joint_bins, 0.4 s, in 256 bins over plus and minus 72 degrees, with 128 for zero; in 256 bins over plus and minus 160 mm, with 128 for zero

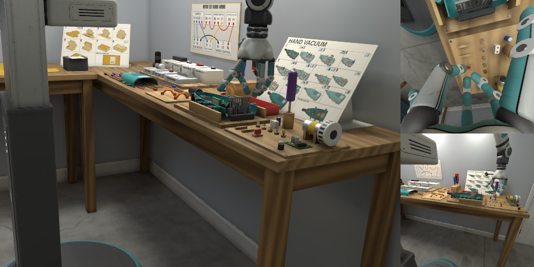R joints 43 48 95 0 37 22, 475 -384 980, 0 0 -100, 42 -91 0, 15, tips 0 -16 146, 112 -37 129, 9 13 146, -10 12 147, -113 -37 129. Torso joints 856. Base. Camera -223 -1353 1179, 46 84 -27, 88 -47 4

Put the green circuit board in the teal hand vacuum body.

128 128 128 128 128 128 24 128 128 128 128 128 128 128 128 128 128 128 128 128 128 128 128 126 55 128
